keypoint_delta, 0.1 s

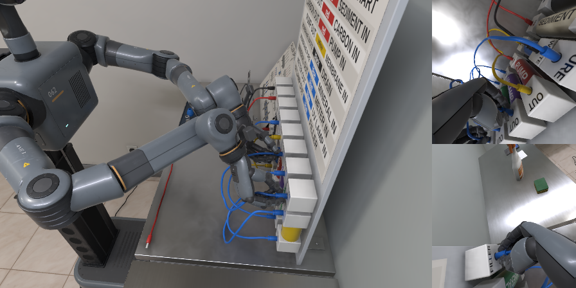R 132 515 393, 88 48 5, -31 65 -69, 0, tips 13 41 122, 25 60 126, 6 55 124, -12 46 119. L 147 516 538, 80 17 -57, 24 -97 5, 2, tips 12 -39 122, 25 -59 126, 6 -57 125, -13 -49 121. Base. Camera 791, -2 67 74, 100 3 0

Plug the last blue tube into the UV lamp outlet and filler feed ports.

R514503501498502498501496504t508528486i498477490m500492496r500500500 L504502500498504499501495499t508470486i498523490m500512494r500500500 B500500500
